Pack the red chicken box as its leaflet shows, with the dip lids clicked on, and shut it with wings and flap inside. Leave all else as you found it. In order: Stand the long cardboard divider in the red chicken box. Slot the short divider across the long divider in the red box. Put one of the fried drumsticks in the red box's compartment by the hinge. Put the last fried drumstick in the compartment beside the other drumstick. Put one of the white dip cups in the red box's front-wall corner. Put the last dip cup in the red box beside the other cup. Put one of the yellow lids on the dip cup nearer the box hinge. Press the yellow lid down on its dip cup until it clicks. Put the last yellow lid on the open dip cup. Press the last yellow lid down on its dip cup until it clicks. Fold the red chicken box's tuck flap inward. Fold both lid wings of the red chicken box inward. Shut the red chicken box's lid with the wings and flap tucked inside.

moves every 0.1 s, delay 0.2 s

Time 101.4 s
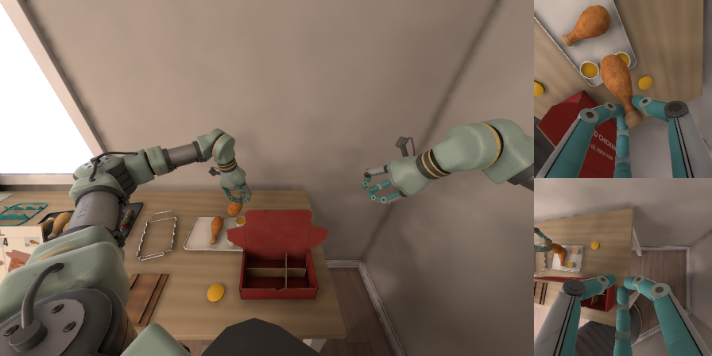C535 R573584354471582549579550464011t500479647i509505647m492505647e620549263 L476618383520598508500492600012t500523646i501495644m489493643e407563336 E530535

L530499493512526494500
L522499495509519496500
L512499496
L506499497503505499500
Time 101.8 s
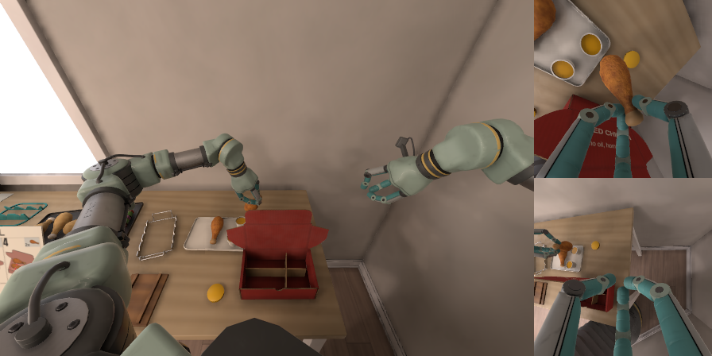C535 R573584354471582549579550464011t500479647i509505647m492505647e620549263 L489618381531594512534477591012t500523646i500495644m489493643e409565338 E530535

hold
hold
L500498498500500500500
hold
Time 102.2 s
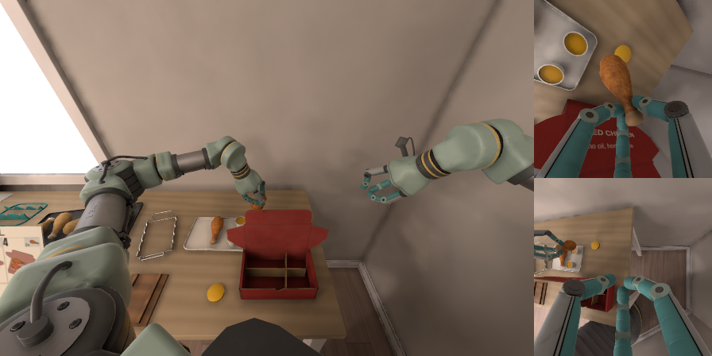C535 R573584354471582549579550464011t500479647i509505647m492505647e620549263 L492618381535593514542472586012t500523646i500495644m489493644e410566338 E530535

B500500503
B499499513
B498499528
B497498543
B496498555
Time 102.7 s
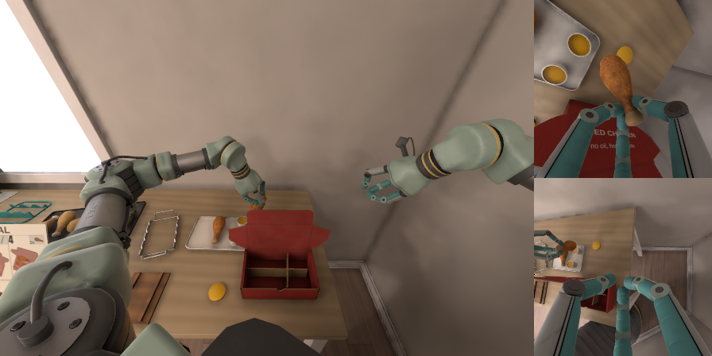C535 R573584354470582549579550464011t500479647i509505647m492505647e620549261 L492618380534593513542472586012t500523646i500495644m489493644e410566339 E530535

B495497565
B495497573
B495496578
B495496579
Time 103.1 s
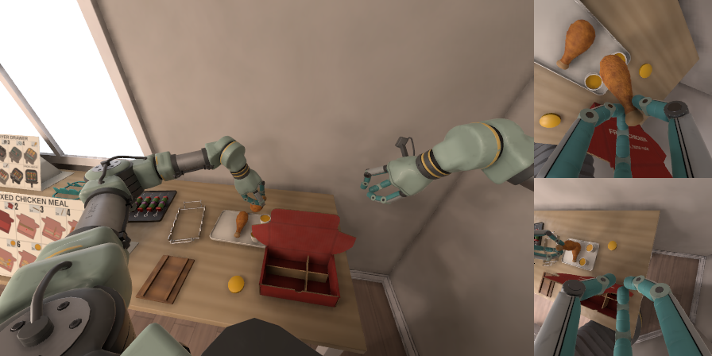C535 R573584354471582549579550464011t500479647i509505647m492505647e621549260 L491618380535593513542472586012t500523646i500495644m489494644e412566340 E530535

B495496577
B495497572
B496497564
B497498553
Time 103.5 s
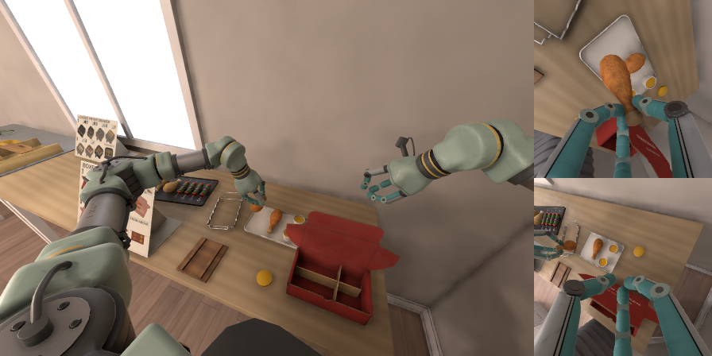C535 R573584354471582549579550464011t500479647i509505647m492505647e621549260 L492618381535593513542472586012t500523646i500495644m489494644e413566340 E530535

B498498540
B498499525
B499499511
hold
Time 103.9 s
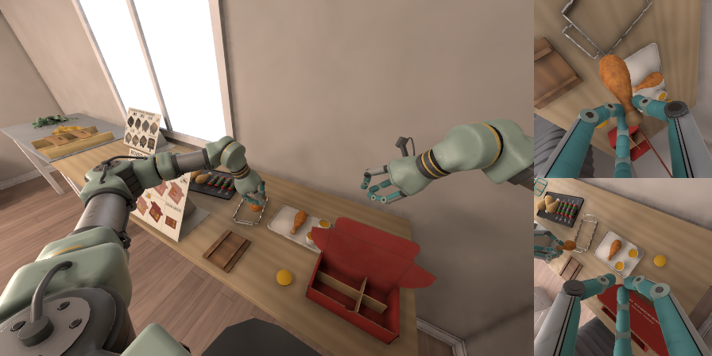C535 R574583354471582549579550464011t500479647i509505647m492505647e621549262 L492618381535593513542472586012t500523646i500495644m489494644e411566339 E530535

hold
hold
hold
hold
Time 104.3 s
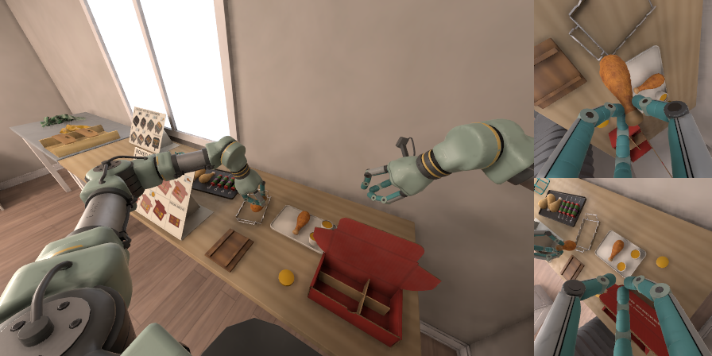C535 R574584354471582549579550464011t500479647i509505647m492505647e620549263 L492618381535593513542472586012t500523646i500495644m489494644e409566338 E530535

hold
hold
hold
E497502
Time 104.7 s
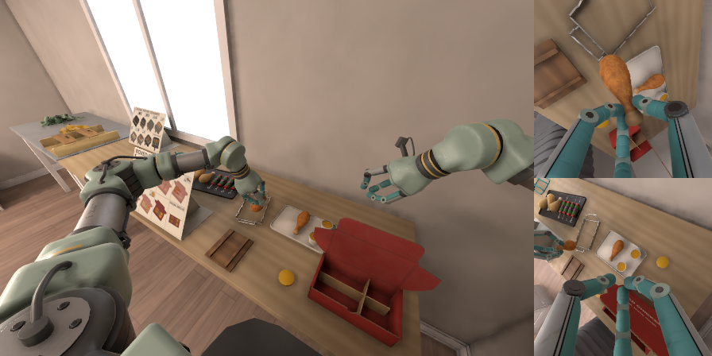C535 R573584354471582549579550464011t500479647i509505647m492505647e620549263 L492618381535593513542472586012t500523646i500495644m489494644e410566338 E530535

E479512
E449529
E414547
E389561
E382565
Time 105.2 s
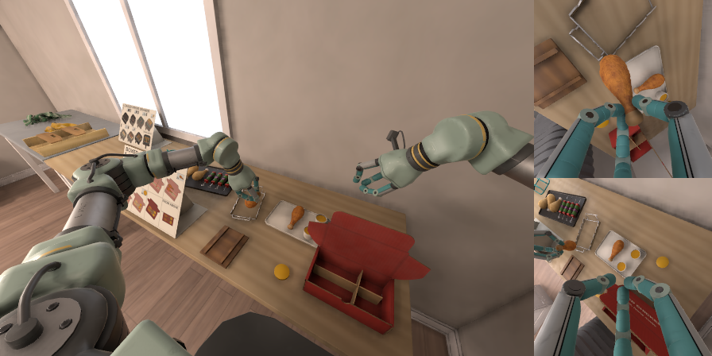C537 R565583359467582547581550470011t500479647i509505647m492505647e618549271 L482618380534593516537472589012t500523646i500495644m489494644e403565332 E526537

E395558
E427541
Li491511491
hold
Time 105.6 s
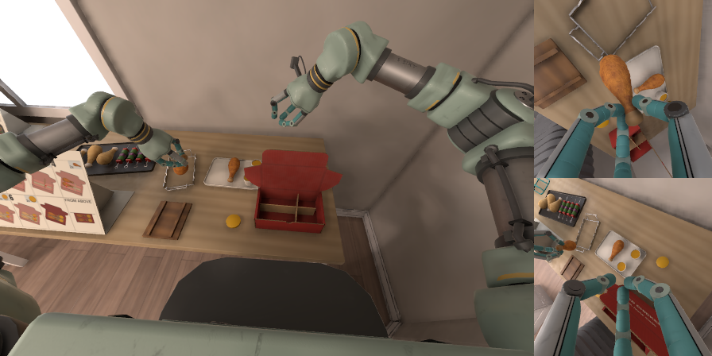C551 R502578377450582528586550508011t500479647i509505647m492505647e588544321 L418613359523593529494472596012t500523646i500495644m489494644e368560282 E501551

Li492511492m508506495
hold
hold
Li493511492m507505495
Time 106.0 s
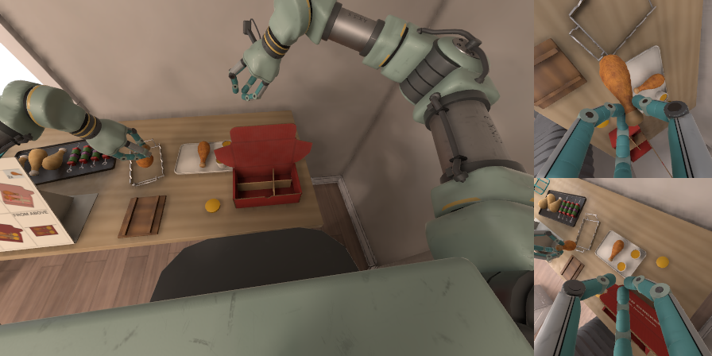C556 R482577377447582521584550520011t500479647i509505647m492505647e575542333 L401611348519593532481472594012t500523646i500495644m489494644e362559264 E493556

Li492511492m508505495
L507498498
L516499497
L533500494i491511492m509505495
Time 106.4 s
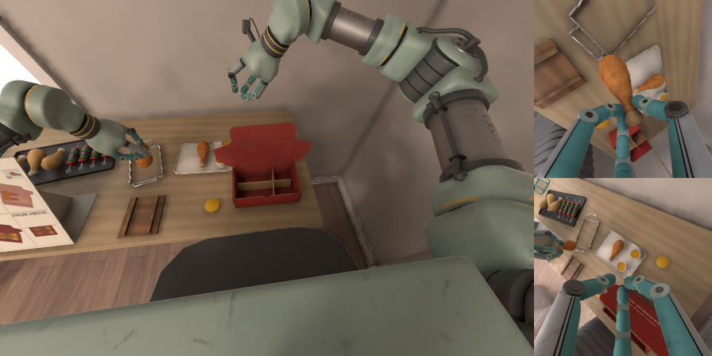C556 R481577377447582521584550520011t500479647i509505647m492505647e575542333 L401611348519593532481472594012t500523646i501495644m489494643e362559264 E492556

L550501491i492511492m508505495
L565502487i491511492m509506495
L575502484i490511492
L580503483
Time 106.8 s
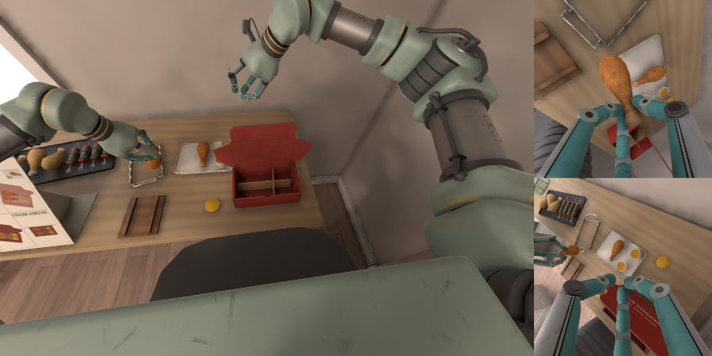C556 R481577377447582521584550520011t500479647i509505647m492505647e575542333 L411612346519593532481472594012t500523646i501495644m489494643e363560266 E492556

L581504482
L581505485
L582505489
L582505496
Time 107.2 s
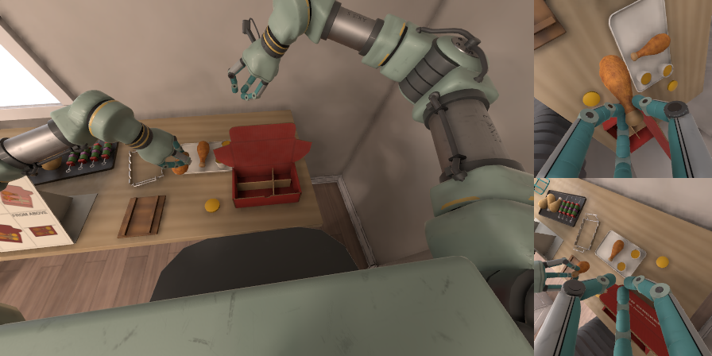C556 R481577377447582521584550520011t500479647i509505647m492505647e574542333 L436614342519593532481472594012t500523646i500495644m489494643e369563277 E492556

L582505503500501500500
L581504510
L580503516
L575504519
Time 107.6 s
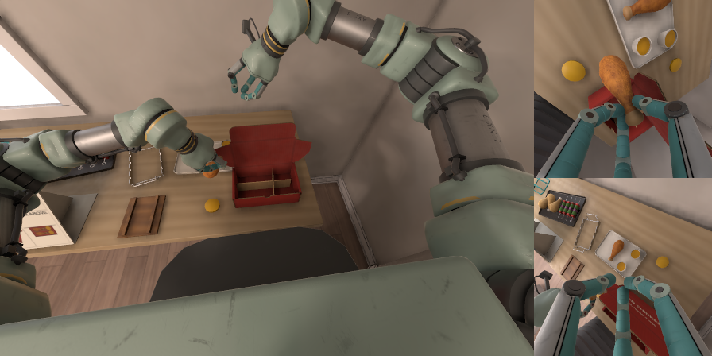C556 R481577377447582521584550520011t500479647i509505647m492505647e574542333 L462616341519593532481472594012t500523646i500495644m489494643e384567294 E492556

L567508519
L551515515
L535523511
L518524506m510505495
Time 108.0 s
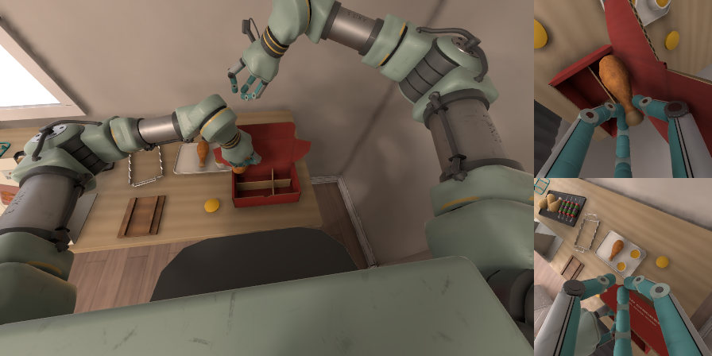C556 R481577377447582521584550520011t500479647i509505647m492505647e574542333 L485618347519593531482472594012t500523646i500495644m489494643e405569308 E492556

L508521502
L502514499
hold
hold
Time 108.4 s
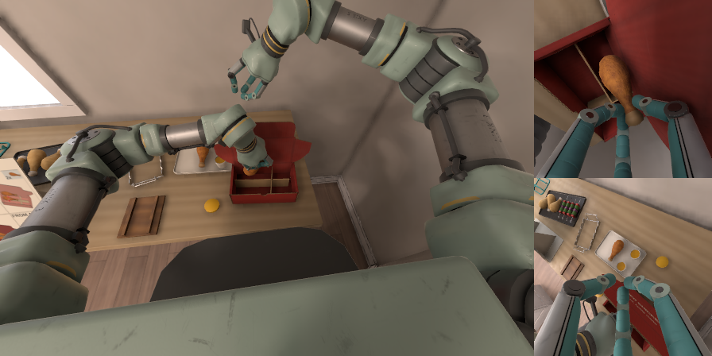C556 R481577377447582521584550520011t500479647i509505647m492505647e574542333 L492626350519593531482472594012t500523646i500495644m489494644e414574311 E492556

L499499499
hold
hold
hold
hold
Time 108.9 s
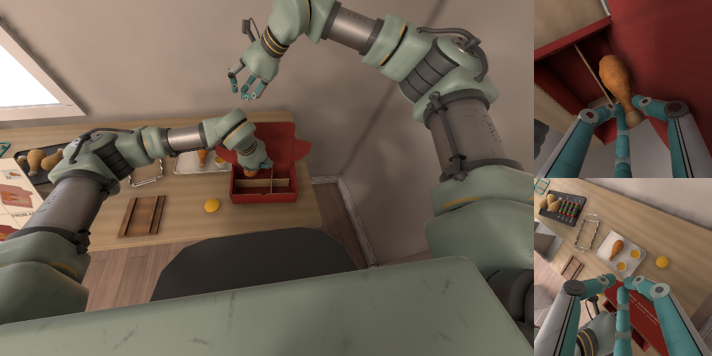C556 R481577377447582521584550520011t500479647i509505647m492505647e574542333 L492627350519593531482472594012t500523646i500495644m489494644e414575311 E492556

L499498499
L498498498
hold
hold
L499499499
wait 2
